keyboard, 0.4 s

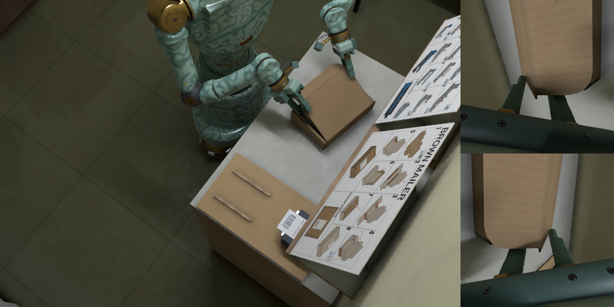R 172 1605 770, 62 65 -44, 62 -75 -23, 36. L 342 1606 910, 32 66 -68, -10 73 67, 35. Base. Camera 1725, -5 93 36, 100 5 0

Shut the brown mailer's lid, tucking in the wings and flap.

R> a2 f14 z32 L> d14 r26 w25 i4 q6 j5 z18
